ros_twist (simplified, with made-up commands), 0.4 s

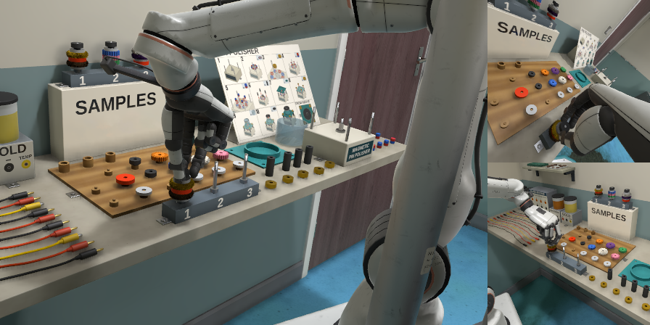R 450 195 96, 0 0 -100, 66 -76 0, 16, tips 21 46 176, 34 84 178, 8 82 177, -14 61 79, -31 59 72. Base. Camera -359 558 463, 80 -49 -36, -49 -87 10

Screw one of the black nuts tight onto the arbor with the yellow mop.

twist: {linear: {x: -0.001, y: 0.002, z: 0.000}, angular: {x: -0.02, y: -0.02, z: -2.09}}
gripper: {position: 0.001}
thumb: {thumb_x: 0.000, thumb_y: 0.000, thumb_z: 0.000}
index: {index_x: 0.000, index_y: 0.000, index_z: 0.000}
middle: {middle_x: 0.000, middle_y: 0.000, middle_z: 0.000}
ring: {ring_x: 0.000, ring_y: 0.000, ring_z: 0.000}
little: {little_x: 0.000, little_y: 0.000, little_z: 0.000}
cmd_vel: {linear: {x: 0.000, y: 0.000}, angular: {z: 0.000}}
